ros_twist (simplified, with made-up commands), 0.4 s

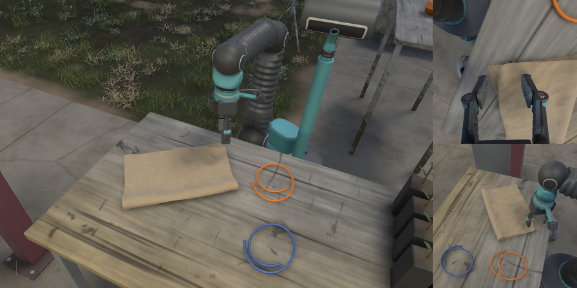R 343 129 72, 1 2 -100, 54 84 2, 51. Camera 823 641 662, -49 -56 -67, -77 64 3

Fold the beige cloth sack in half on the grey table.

twist: {linear: {x: 0.004, y: 0.018, z: 0.044}, angular: {x: -0.03, y: 0.01, z: 0.00}}
gripper: {position: 0.056}
